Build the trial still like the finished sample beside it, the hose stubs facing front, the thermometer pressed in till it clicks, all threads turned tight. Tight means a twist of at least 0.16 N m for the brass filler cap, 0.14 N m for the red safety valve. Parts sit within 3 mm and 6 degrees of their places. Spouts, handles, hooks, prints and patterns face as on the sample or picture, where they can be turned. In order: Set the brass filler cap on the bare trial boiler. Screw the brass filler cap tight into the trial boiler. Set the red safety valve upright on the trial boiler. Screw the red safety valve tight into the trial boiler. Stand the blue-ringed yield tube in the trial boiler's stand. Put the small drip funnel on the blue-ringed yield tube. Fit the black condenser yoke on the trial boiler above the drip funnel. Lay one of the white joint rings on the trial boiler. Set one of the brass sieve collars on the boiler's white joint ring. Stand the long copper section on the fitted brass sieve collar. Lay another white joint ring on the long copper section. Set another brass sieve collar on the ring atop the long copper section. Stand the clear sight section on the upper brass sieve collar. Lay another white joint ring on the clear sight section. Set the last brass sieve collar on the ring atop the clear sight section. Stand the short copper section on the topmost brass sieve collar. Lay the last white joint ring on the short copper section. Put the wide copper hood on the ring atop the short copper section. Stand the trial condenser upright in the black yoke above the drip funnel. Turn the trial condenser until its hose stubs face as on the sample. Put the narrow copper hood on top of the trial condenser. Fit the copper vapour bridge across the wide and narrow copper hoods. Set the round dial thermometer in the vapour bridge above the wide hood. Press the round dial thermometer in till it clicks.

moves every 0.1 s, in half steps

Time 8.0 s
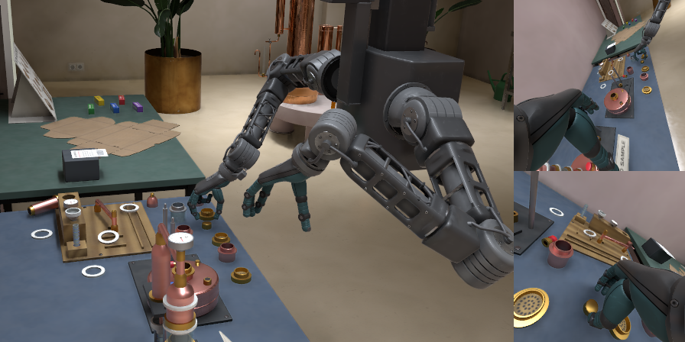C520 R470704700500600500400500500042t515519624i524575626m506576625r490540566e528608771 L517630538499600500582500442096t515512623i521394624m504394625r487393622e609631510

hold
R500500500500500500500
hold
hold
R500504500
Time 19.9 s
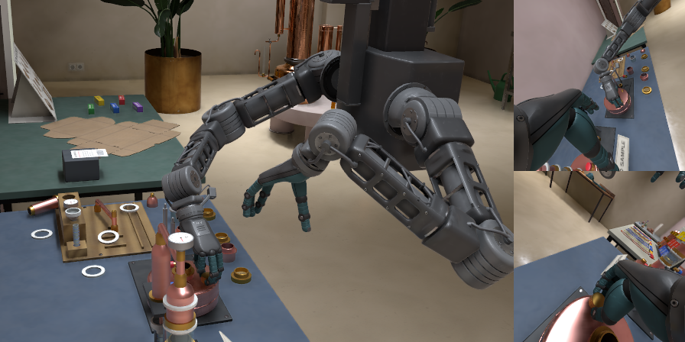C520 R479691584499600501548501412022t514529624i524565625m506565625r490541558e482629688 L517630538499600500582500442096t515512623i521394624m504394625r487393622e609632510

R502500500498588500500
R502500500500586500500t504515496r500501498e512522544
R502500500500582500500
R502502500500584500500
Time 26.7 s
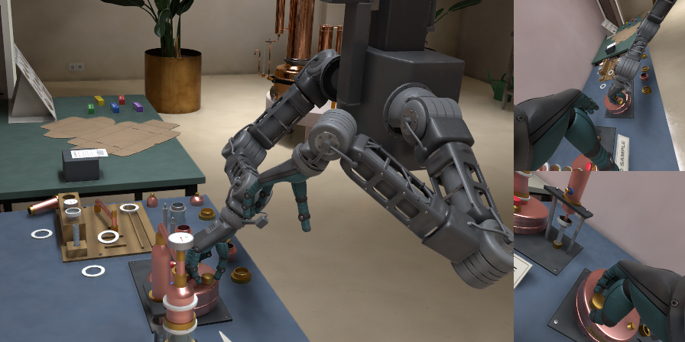C520 R479691584500600500405500469032t514523624i524571626m506570625r490542558e497648684 L517630538499600500582500442096t515512623i521394624m504394625r487393622e609632510

Rt501498500i500501500r500498506
Rr500499506
R500500500500486500500r500499505
R500500500500462500500
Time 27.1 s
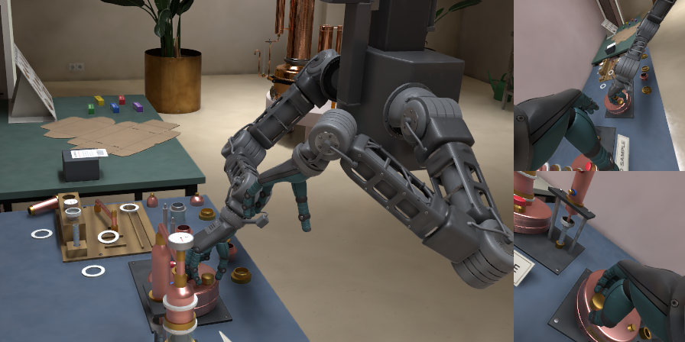C520 R479691584500600500407500462034t515522624i524571625m506571625r490540565e497648684 L517630537499600500582500442096t515512623i521394624m504394625r487393622e609632510

R498500502500434500500e468474551
R498500504500412500500
R498500502500400500500
R498500500500396500500
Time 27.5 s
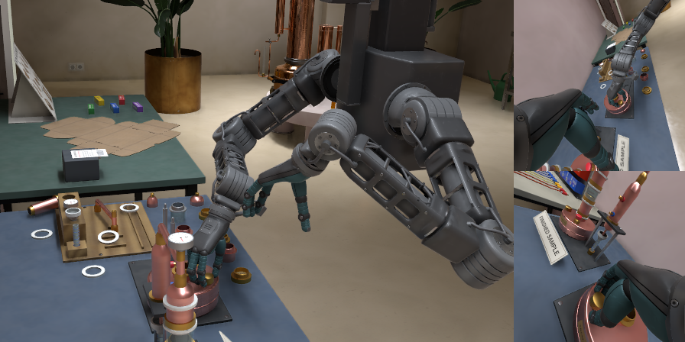C520 R479691584499600501447500415034t515522624i524571625m506572625r490540566e490641695 L517630538499600500582500442096t515512623i521394624m504394625r487393622e609632510

R498498498498400498500e457440526
R498498500498408498500
R496498500498414498500
R498498500498418500500
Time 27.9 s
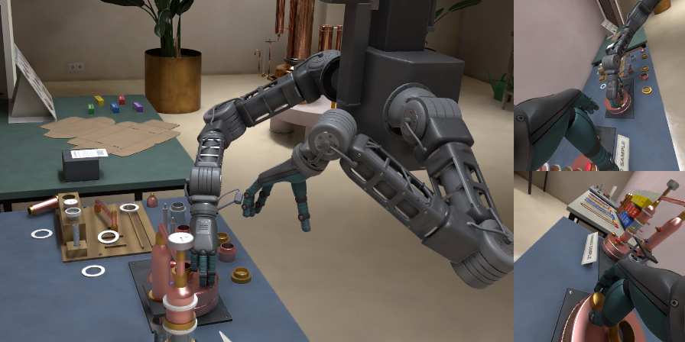C520 R479691585500600500508500400034t515522624i524571625m506572625r490540566e483630697 L517630538499600500582500442096t515512623i521394624m504394625r487393622e609632510

R500498498500420500500e487474464
R500500498500416500500
R500500498500410500500
R500500498500406498500
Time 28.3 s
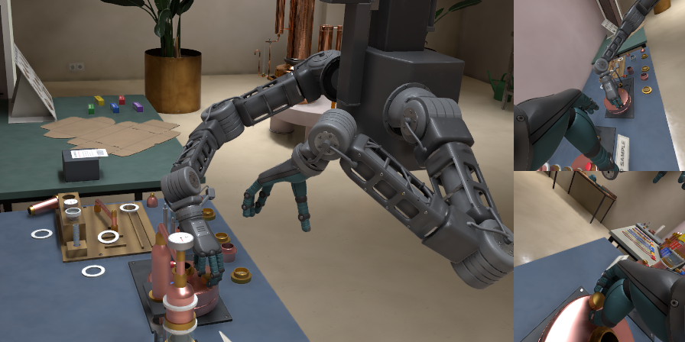C520 R479691584499600500563501423034t515522624i524571625m506572625r490540566e482627688 L517630538499600500582500442096t515512623i521394624m504394625r487393622e609632510

R502498498500400500500
R500498498500396500500
R500500498500396500500e526466381
R502500498500402500500t500505500i500495500m500495500
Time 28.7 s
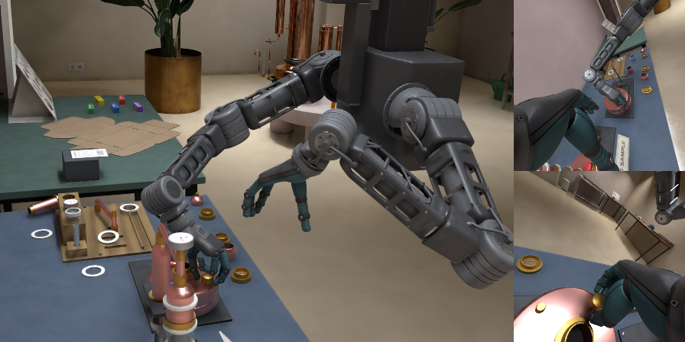C520 R479691584500600500599499484034t515522624i524571625m506571625r490540566e485624667 L517630538500600499582500442096t515512623i521394624m504394625r487393622e609632510

R500500498500416502500
R500500500500438502500t500505500i500494500m500495500
R500500502500468502500t500504500i500496500m500495500
R498500502502500502500t500504499i499498499m500499499
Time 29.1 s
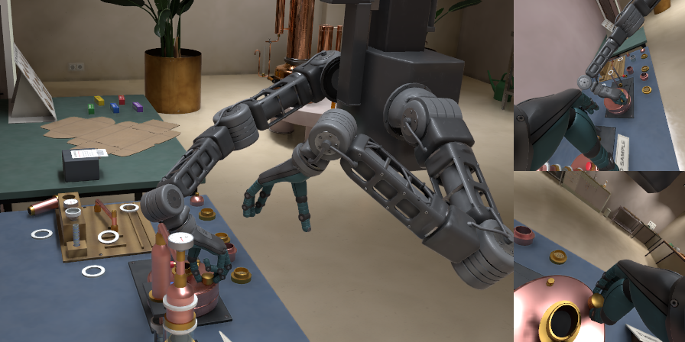C520 R479691584500600499598500519024t515526625i524566626m506565625r490540566e492620652 L517630538500600500582500442096t515512623i521394624m504394625r487393622e609632510

R498502502502534502500t501510497i499495498m500497498r500501498e477502533
R498502500500564500500t502515495i499493497m500495497r500500497
R498500502500592500500i499493498r500500497
R500500504500610500500i499491498m500494498r500500497
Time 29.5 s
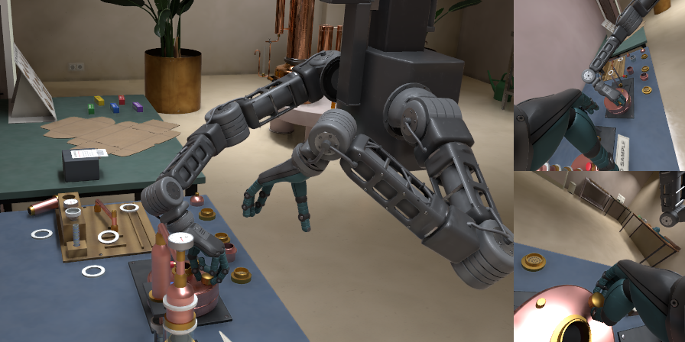C520 R479691584499600500596501471022t514529623i524566625m506565624r490540563e486622665 L517630538499600500582500442096t515512623i521394624m504394625r487393622e609632510

R500500504500618500500t503513497r500500497e467520633
R500500504498614498500r500500497
R500500502498600498500
R500500502498588500500r500501497
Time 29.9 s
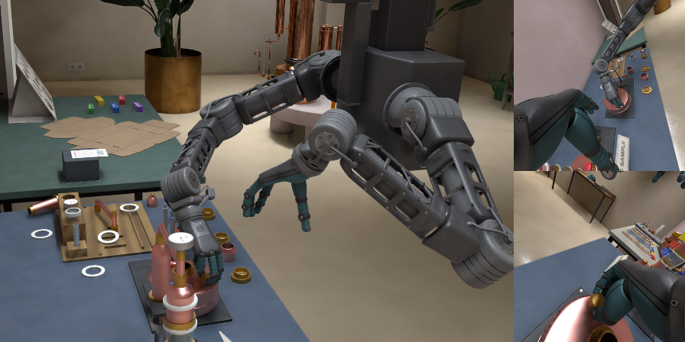C520 R479691584500600501550501413021t513529624i525565625m506565624r490540559e481625687 L517630538499600500582500442096t515512623i521394624m504394625r487393622e609632510

R502502502500584500500
R504502502500582500500e508520546
R504500502500580500500t505514496r500501499
R504502502498584500500e523546523
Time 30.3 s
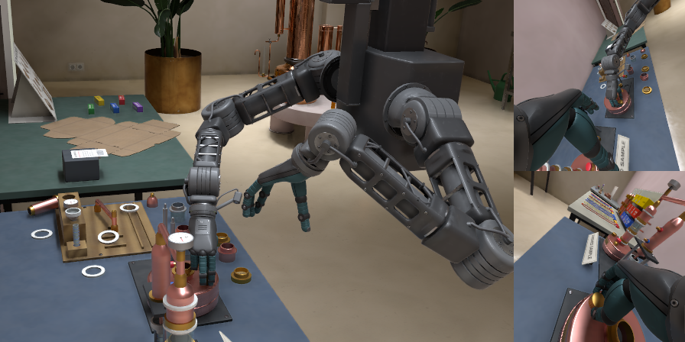C520 R479691584500600501495501400021t514529624i525565625m506565624r490542557e481628696 L517630538499600500582500442096t515512623i521394624m504394625r487393622e609632510

R504502500498588500500
R504500500498592500500r500501499
R504500498500600500500
R504500498500608500500
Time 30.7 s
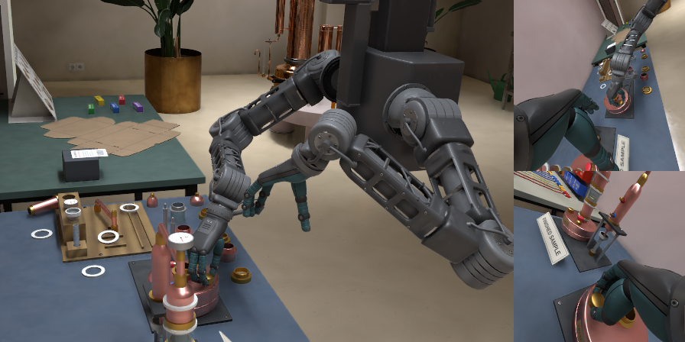C520 R479691585501600500434501425021t514529624i525565625m506564624r490543556e488638696 L517630538499600500582500442096t515512623i521394624m504394625r487393622e609632510

R504500498500602502500e542544438
R504500498500584502500
R502500498500552502500
hold
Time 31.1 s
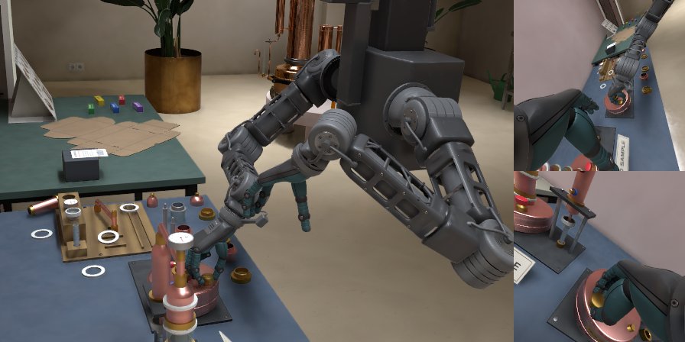C520 R479691585500600500406500465021t514529624i525565625m506564624r490543556e495645685 L517630538499600500582500442096t515512623i521394624m504394625r487393622e609631510

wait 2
Rt503508498i499495498m500497499
Rt500501500i500499500m500499500
Rt500498500i500502500m500502500
Rt500496500i500504500m500504500
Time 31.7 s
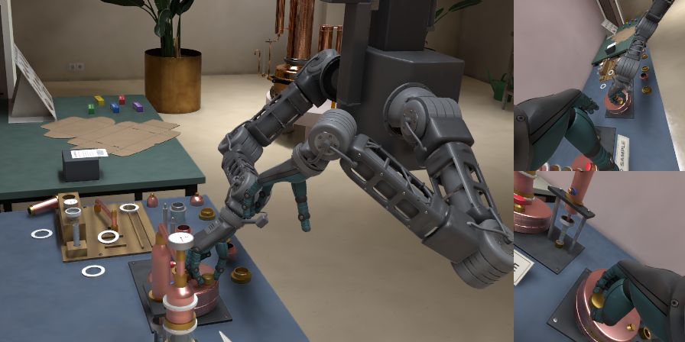C520 R479691585500600500406500465025t514526624i525567625m506566625r490543556e495646685 L517630538499600500582500442096t515512623i521394624m504394625r487393622e609631510

R502500498i500504500m500504500
Ri500503500m500503500
Ri500502500r500499502
Rt501499500i499501500m500501500r500498506
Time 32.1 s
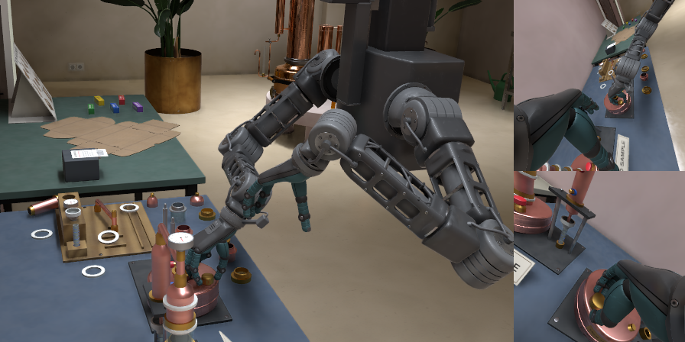C520 R479691584500600500406500465031t514524624i525571625m506570625r490542557e495646684 L517630538499600500582500442096t515512623i521394624m504394625r487393622e609631510

R500500500500490500500r500497507
R500500500500466500500t501499500m500501500r500498506
R498500502500440500500m500501501r500500504
R496500502500416500500r500500503e462462557
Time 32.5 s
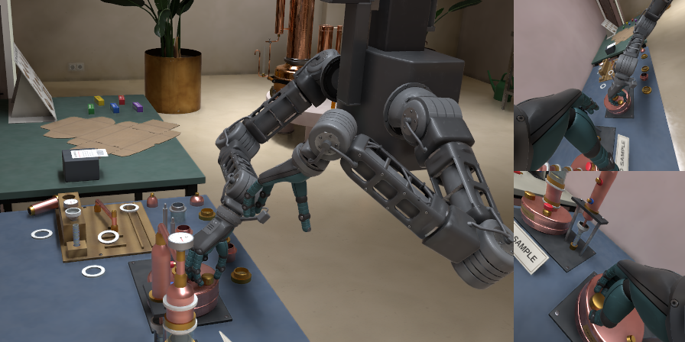C520 R479691584500600500420500440033t515523624i524571625m506571625r490540564e493644689 L517630538499600500582500442096t515512623i521394624m504394625r487393622e609631510

R498500502500402500500
R498498500500396500500r500500501
R500500500500400498500
R498498498498408498500
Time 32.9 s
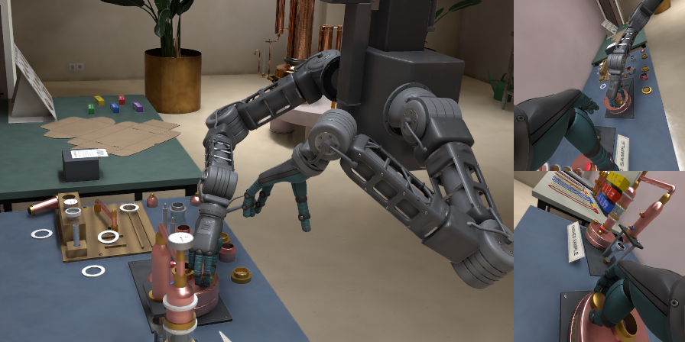C520 R479691584499600501479501402033t515523624i524571625m506571626r490540566e484633697 L517630538499600500582500442096t515512623i521394624m504394625r487393622e609632510

R498498500498416498500
R500500500498420498500e477458477
R500500498500422500500
R498498498500422500500
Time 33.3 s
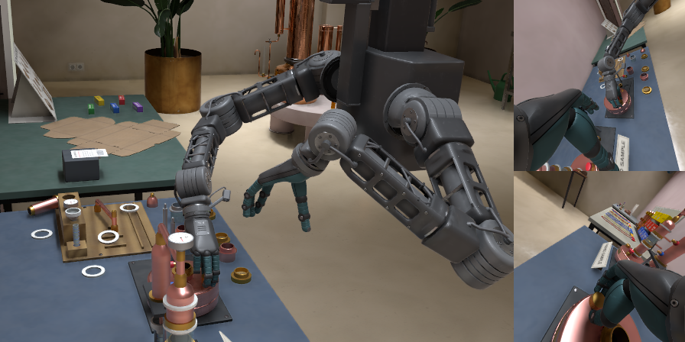C520 R479691584499600500534501406033t515523624i524571625m506571626r490540566e480625694 L517630538499600500582500442096t515512623i521394624m504394625r487393622e609632510

R500500498500414500500
R502500498500404498500
R502500498500398500500
R500498498498396500500e520484393
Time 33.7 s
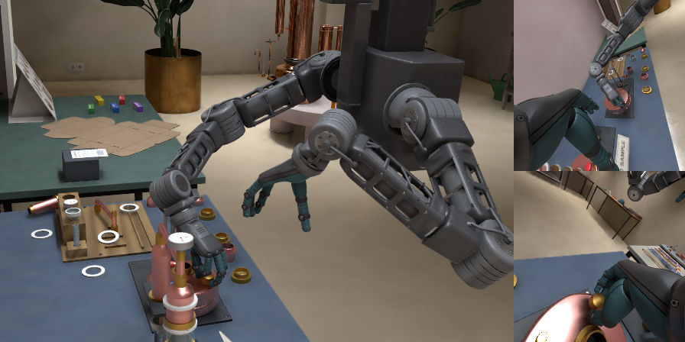C520 R479691584500600500585500448033t515523624i524571625m506571626r490540566e482626679 L517630538500600499582500442096t515512623i521394624m504394625r487393622e609632510

R500500498500396500500
R500500498500398500500t500504501i500495500m500494500e538462381
R502500498500412502500
R500498500500430502500t500504500i500495500m500494500
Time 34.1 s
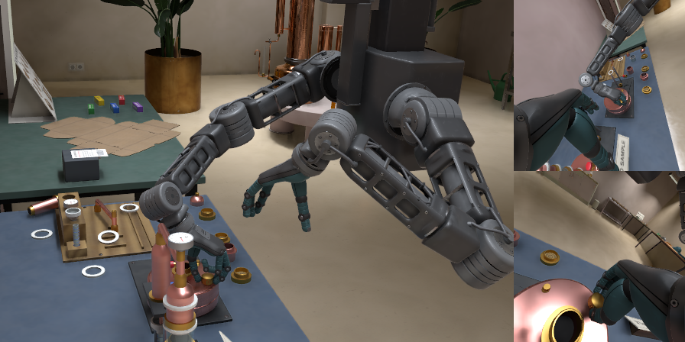C520 R479691584500600499599500511026t515526625i524567625m506566626r490540566e489620656 L517630537500600499582500442096t515512623i521394624m504394625r487393622e609631510

R500500502502460502500t500501500i500499500m500499500
R498502500502490502500t500507498i499497499m500498498r500500499
R498502500500524502500t500513496i499495498m500495497r500500497
R498502502500554500500t501516495i499493498m500493497
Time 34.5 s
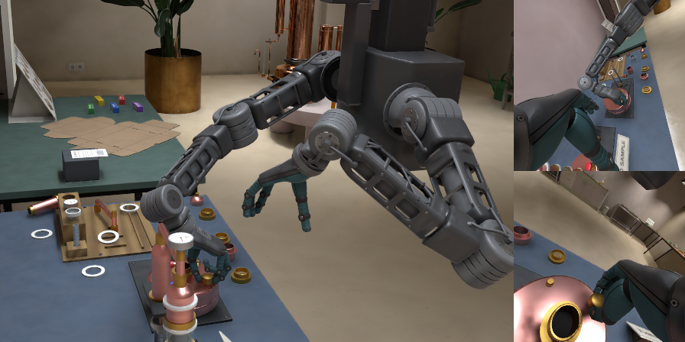C520 R479691584500600500599500511022t515528624i524566625m507565624r490540564e491619652 L517630538499600500582500442096t515512623i521394624m504394625r487393622e609632510

R498500502500584500500t501514496r500500497e452518602
R500500502500606500500t502512497r500500497
R500500502500616500500t502513497i499492498m499493498
R500500502500616498500r500500497e473512625
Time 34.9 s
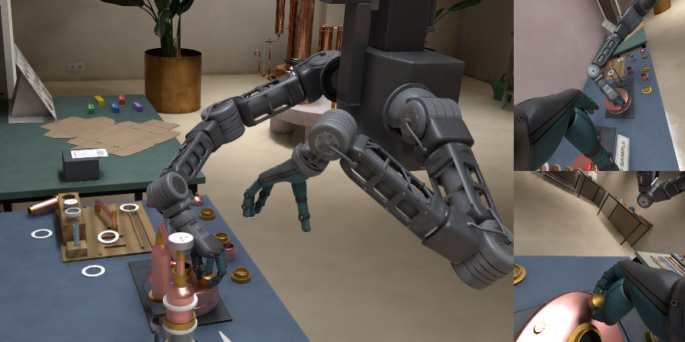C520 R479691584499600501582501442021t514529624i524565625m506564625r490540561e482624675 L517630538499600500582500442096t515512623i521394624m504394625r487393622e609632510

R500500502498606498500i499493498
R500500502498594500500t503514496r500501497
R500502502500586500500
R502502502500582500500e502510548
